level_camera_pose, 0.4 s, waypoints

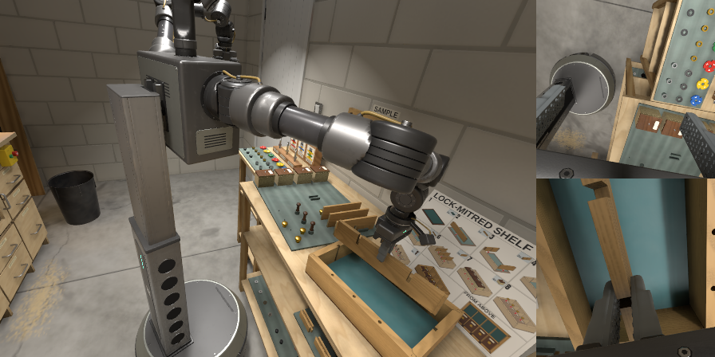R 374 495 518, 0 100 1, -82 0 -57, 12. L -212 147 1367, 0 100 0, 94 0 35, 110. Base. Camera 1519, 4 47 88, 100 -8 0
R593624380500600501418500443012 L447537592500600500594500535110 B500500500

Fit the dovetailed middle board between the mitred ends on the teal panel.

R594629375500600501415500447000
